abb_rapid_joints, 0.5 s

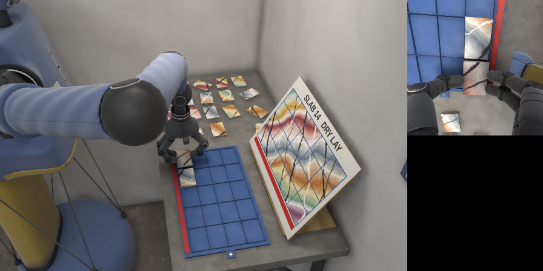R joints 122 41 -121 135 -68 11 -5, 551 -187 871, 0 0 -100, -100 -8 0, 41, tips 0 -33 159, 15 31 160, -15 31 160. Torso joints 556. Base. Camera 539 -1137 1810, 6 74 -66, 100 -10 -1
MoveAbsJ [122.2,40.6,-120.5,134.8,-67.6,11.0,-4.5], vmax, fine, tool0;
g_MoveTo 41.2;
Set_thumb [0.0,-32.6,159.2];
Set_index [15.2,31.2,160.2];
Set_middle [-15.2,31.1,160.3];
Set_torso [555.9];
Set_base [0.0,0.0,0.0];

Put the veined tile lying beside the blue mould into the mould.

MoveAbsJ [121.1,40.5,-120.8,134.7,-67.3,9.7,-4.6], vmax, fine, tool0;
g_MoveTo 26.5;
Set_thumb [0.0,-24.4,156.0];
Set_index [15.2,25.1,158.4];
Set_middle [-15.2,25.1,158.4];
